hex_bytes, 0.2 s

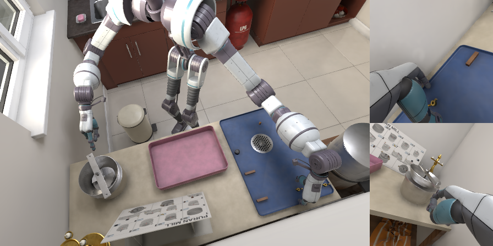R -604 1010 524, -1 97 -26, -5 -26 -97, 0, tips 45 96 117, 40 136 150, 8 50 80. L 456 1076 224, 1 97 23, 5 -23 97, 49, tips 21 -10 153, 21 -106 154, 9 -54 93. Base. Camera 1113, -8 86 50, 100 9 0

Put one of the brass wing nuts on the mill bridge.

800800800800800800FFF8008008008008008008008008007FC7C87F48008008008D5800800800800800800800800800800800800
